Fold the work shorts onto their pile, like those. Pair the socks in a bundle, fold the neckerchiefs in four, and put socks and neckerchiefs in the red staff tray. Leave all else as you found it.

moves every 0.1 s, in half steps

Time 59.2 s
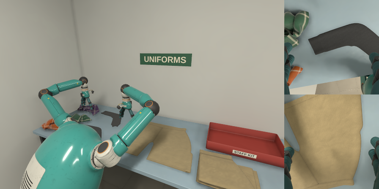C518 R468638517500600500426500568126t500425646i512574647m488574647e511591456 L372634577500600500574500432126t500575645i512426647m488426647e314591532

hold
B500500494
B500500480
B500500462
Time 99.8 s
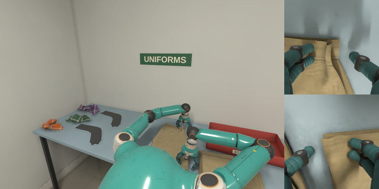C518 R561680441491599505411489545060t500461645i512538647m488538646e630619399 L583678549506593535589510456059t500539645i512462647m488462647e508629507

R506462500499494497500 L500464494498494495500
R507446503500486496500 L498446488497488492500
R509440506498480495500 L493440484495482490500
R510452513498474495500e493474502 L486454482493476491500
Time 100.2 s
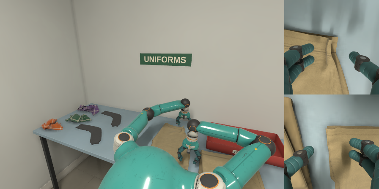C518 R563668442493600503406493534060t500461645i512538647m488538646e629614398 L582666546509594533594503466060t500539645i512462647m488462647e506624507

R510472519500470496500e493486506 L479476481490472492500
R510484523499468497500e494494509 L472486483490468494500
R510484530501468498500e492502514 L464488482490468494500
R512486535501468498500e491506518 L457490479491470494500
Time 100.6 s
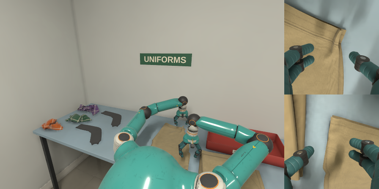C518 R565664447495600502401494511060t500461645i512538647m488538646e628612400 L576663542507596528599496489060t500539645i512462647m488462647e501622509

R511488539501468498500e491504518 L452492479491470494500
R514490542500468496500 L450492480490470494500
R514492542500468496500 L445494481489468496500
R513492544501470498500 L443494480489468496500
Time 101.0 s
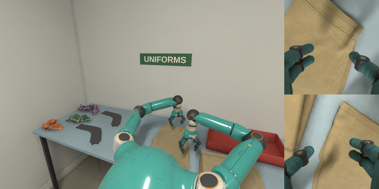C518 R568661456496600500401496487060t500461645i512538647m488538646e625613405 L564661537505597523599492513060t500539645i512462647m488462647e491622513

R512492546501468498500 L444494478490470494500
R514494546501468496500 L444496478490470494500
R512496546501468496500 L444496478490470494500
R511498543501468498500 L445498476489470496500
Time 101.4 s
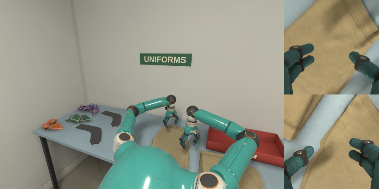C518 R571660466498600500407498463060t500461645i512538647m488538646e621614410 L552660532506598517593488535060t500539645i512462647m488462647e479622515

R511498543501468498500 L449498476491470496500
R510498540501468496500 L454500475491468496500
R506500539501468496500 L458500475491468496500
R505504536501470498500e482500519 L461504474490470498500
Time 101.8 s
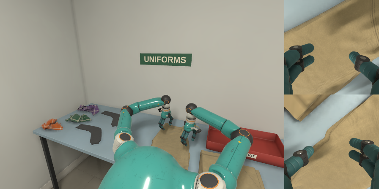C518 R572660474500600500417500445060t500461645i512538647m488538646e617616415 L543660527506599513583488555060t500539645i512462647m488462647e468622515

R505508536500470500500e481504521 L463510475489470500500
R505514536500468500500e481506521 L465514475490468503500
R501520537500468500500 L467518474490468503500
R499524536500468500500 L466524472490468503500
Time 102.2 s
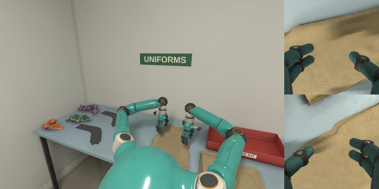C518 R573664483499600500434499425060t500461645i512538647m488538646e613617420 L535664521502600506566494575060t500539645i512462647m488462647e462623515

R499526536501468498500 L468526472493468502500
R500526532503472499500 L472526474493472502500
R498524527502476501500 L476522478493476502500
R499518519500482500500 L481518482493482502500
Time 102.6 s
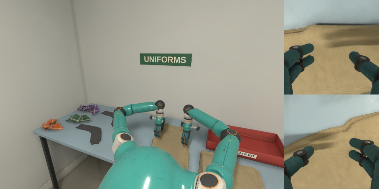C518 R573669490500600500451500413060t500461645i512538647m488538646e609621424 L529669515501600502549498587060t500539645i512462647m488462647e455624514

R499512514500488500500 L487512489496488500500
R499506508500494500500 L493506495497494501500
hold
hold
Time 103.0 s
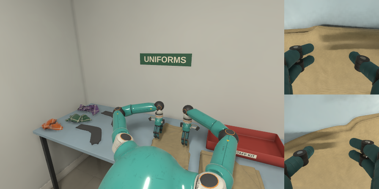C518 R573670491500600500454499411060t500461645i512538647m488538646e607622425 L527670514500600500545500589060t500539645i512462647m488462647e454624514

hold
R500506500 L500506500
R499514502 L498514499
R497522503 L497524501
R495528502 L497528503
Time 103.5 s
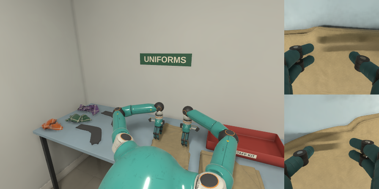C518 R572673491500600500454500411060t500461645i512538647m488538646e607623426 L527673514500600500546500589060t500539645i512462647m488462647e453625514

R495528502503500499500 L497528501
R497524503 L497524501
R497518501 L499518502
R498514499 L499512502
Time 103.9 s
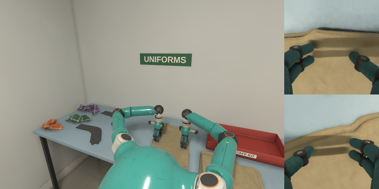C518 R572678492500600501454501411060t500461645i512538647m488538646e608626426 L527678515500600500546500589060t500539645i512462647m488462647e452627514

L500506500
hold
hold
L500500500
R500502500 L500504500
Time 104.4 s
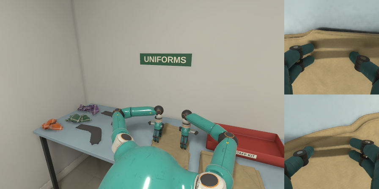C518 R571679492500600501454501411060t500461645i512538647m488538646e608627426 L527679515500600500546500589060t500539645i512462647m488462647e452627514

R500506500 L500506500
R500508500 L500508500
R499508502 L500508500
R499508502 L500508500
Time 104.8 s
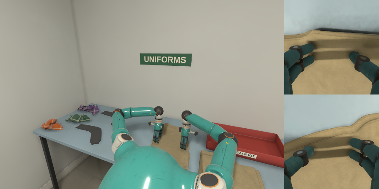C518 R571680492500600501454501411060t500461645i512538647m488538646e608627426 L526680515500600500546500589060t500539645i512462647m488462647e452628514

R500508500 L500508500
R500508500
R502508501 L500508500
hold
R500508500m500501501
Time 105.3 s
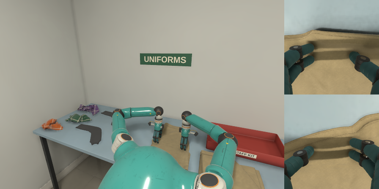C518 R571681492500600501454501411060t500461645i512538646m488537646e608628426 L526681515500600500546500589060t500539645i512462646m488462646e452628514

hold
Ri500500501
hold
Rt500501500
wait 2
Rt500505500i500495500m500495500 Lt500495500i500505500m500505500
hold
Rt500505500
Rt500505500i500495500m500495500 Lt500495500i500505500m500505500
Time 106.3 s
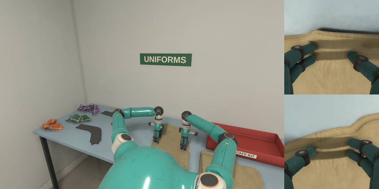C518 R571681492500600501454500411053t500464645i512535646m488535646e608628426 L527681515500600500546500589054t500536646i512465646m488465646e452628514

Rt500505500i500495500m500495500 Lt500495500i500505500m500505500
Rt500505500m500495500 Lt500495500
R503510503t500505500i500495500m500495500 Lt500495500i500505500m500505500
Rt500505500m500495500 Lt500495500m500505500
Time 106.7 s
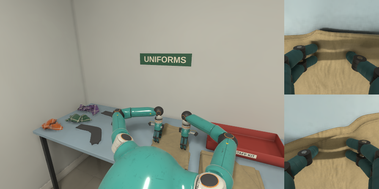C518 R571681492500600501454501411046t500469646i512532646m488531646e608628426 L527681515500600500546500589048t500533646i512469646m488468646e452628514

R502508501t500505500i500495500 Lt500495500i500504500
Rt500505500m500495500 Lt500494499i500504500m500505500
Rt500506500i500496500m500495500 Li500504500
Ri500496500m500495500 Lt500495500i500504500m500505500
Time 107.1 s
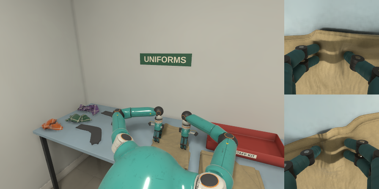C518 R571681492500600501454501411038t500473646i512529646m488528646e608628426 L527681515500600500546500589040t500529645i512472646m488471646e452628514

Rt500506499i500496500m500495500 Lt500495500i500504500
Rt500506499i500496500m500495500 Li500504500m500505500
R501510503i500496500m500495500 Lt500495500i500504500
Rt500505500i500496500 Lt500495500i500504500m500505500
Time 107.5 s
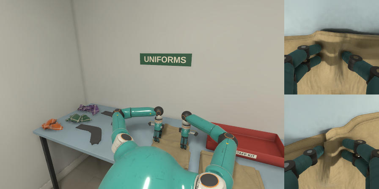C518 R571681492500600501454501411030t500478645i512526646m488525646e608628426 L527681515500600500546500589034t500526646i512475646m488474646e452628514

Rt500504500i500496500m500495500 Lt500495500i500504500
R502508501t500504500 Lt500495500i500504500m500504500
Rt500505500i500496501m500496500 Lt500495500i500504501m500504501
Rt500505500m500496500 Lt500494499i500504500m500504500
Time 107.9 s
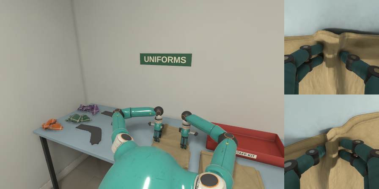C518 R571681492500600501454501411023t500482645i512522646m488521646e608628426 L527680515500600500546500589027t500522646i512478646m488478646e452628514

R502510501t500505500i500496500m500495500 Lt500494500i500505500m500505500
R502510501t500505500i500495500 Lt500494500i500505500m500506500
Rt500505500i500495500m500495500 Lt500495500i500505500
Rt500505500i500495500m500495500 Lt500500499i500505500m500506500
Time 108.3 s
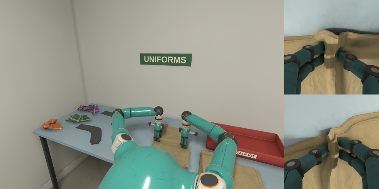C518 R571681492500600501454501411014t500487646i512519647m488518647e608628426 L527680515501600500546499589019t500518646i512482647m488481647e452628514

R502508501t500505500i500495500m500495500 Li500506499m500507499
Rt500501500i500495500m500494500 Li500506499m500507499
Ri500494500 L499508502i500506500m500507499
R502510501i500494499m500493499 Lt500501501i500505500
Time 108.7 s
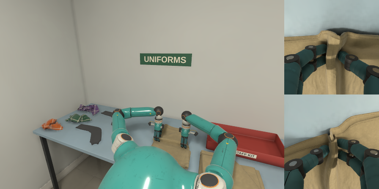C518 R571681492500600501454501411011t500488646i512516647m488515647e608628426 L527680514500600500546500589016t500519645i512486647m488486647e452628514

Ri500494499m500493499 Li500505500m500506500
Ri500493499m500493499 Li500505500m500505500
R502508501m500493499 Lt500501500i500505500m500505500
Ri500494500m500498499 Li500506500m500506500
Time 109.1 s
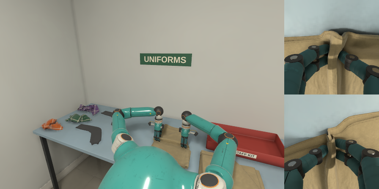C518 R571681492500600501454501411009t500486647i512512647m488511647e608628426 L527680514500600500546500589012t500520646i512490647m488490647e452628514

Ri500494499 Li500506500m500506500
R502510501t500503499i500498499m500498499 Li500506499m500507499
Rt500509496i500494497m500492497 Li500507499m500507499
Rt500516493i500489495m500487495 Lt500496499i500504498m500505498
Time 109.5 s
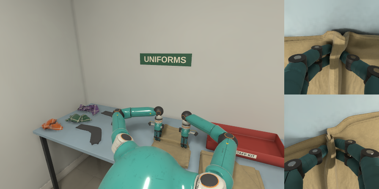C518 R571681492500600501454501411008t500486646i512512647m488511647e608628426 L527680514500600500546500589010t500521646i512494647m488494648e452628514

Rt500520490i500485493m500484493 Lt500489497i500508496m500509496
R502508501t500519491m500485494 Lt500482493i500513493m500513493
Lt500481493i500514493m500514493
Ri500487495
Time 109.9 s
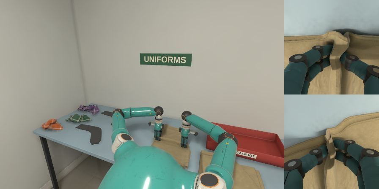C518 R571681492500600501454501411005t500488646i512510646m488510646e608628426 L527680515500600500546499589006t500519645i512496646m488497646e452628514

Lm500512494
R500510500 L498508499t500483493
hold
hold
L497510501
hold
R502508501
hold
L498508499
R500510500
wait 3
L497510501
hold
R502508501
hold
L497508501
R500510500
hold
hold
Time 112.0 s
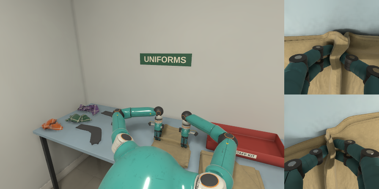C518 R571681492500600501454501411005t500488646i512510646m488510647e608628426 L527681515501600501546499589005t500519645i512497646m488497646e452628514

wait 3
R500508500 L498510499
hold
hold
R500494500 L497496501500500500500
R500478500501500498500 L497480501502500501500
R500458500503500497500 L500460500504498500500
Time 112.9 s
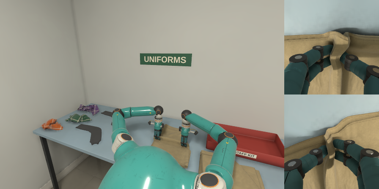C518 R571678492501600502454502411005t500488646i512509646m488509647e608627426 L526678515501600502546498589005t500519645i512497646m488497646e452627514

R501442498506500496500 L501442498505498498500
R501434498506500496500 L498436499508500497500
R501434498505500498500 L500436500508500497500
R500436500505500498500 L500436500505500498500
